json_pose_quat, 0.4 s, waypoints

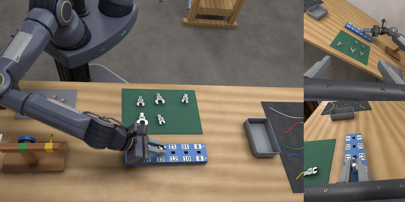R 639 -313 65, 65 54 -53, 64 -77 -1, 13. L 384 85 275, 52 -65 -56, -55 -75 36, 110. Camera 714 -632 806, -23 50 -83, 80 58 13
{"right": {"position": [0.639, -0.313, 0.065], "rotation": [0.167, -0.822, -0.294, -0.457], "gripper": 0.013}, "left": {"position": [0.384, 0.085, 0.275], "rotation": [0.292, 0.861, -0.195, 0.368], "gripper": 0.110}}

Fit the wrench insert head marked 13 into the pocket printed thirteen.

{"right": {"position": [0.641, -0.313, 0.061], "rotation": [0.166, -0.822, -0.294, -0.458], "gripper": 0.000}, "left": {"position": [0.383, 0.084, 0.275], "rotation": [0.292, 0.861, -0.195, 0.369]}}
